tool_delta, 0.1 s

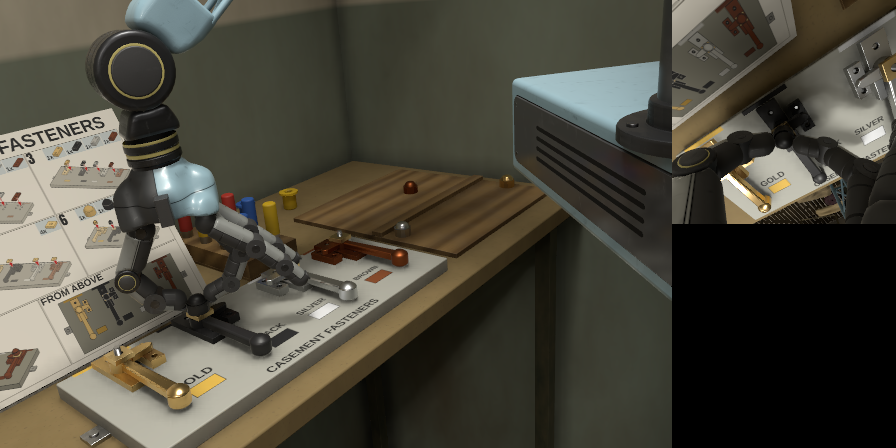R -206 342 690, 7 100 1, 97 -7 22, 19, tips 0 -22 158, 30 124 157, 0 20 161, -30 124 157. Base. Camera 401, -4 35 93, 99 11 0

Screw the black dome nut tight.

R500501501500498537484t500502498i500497502m500494497r500499502 B500500500
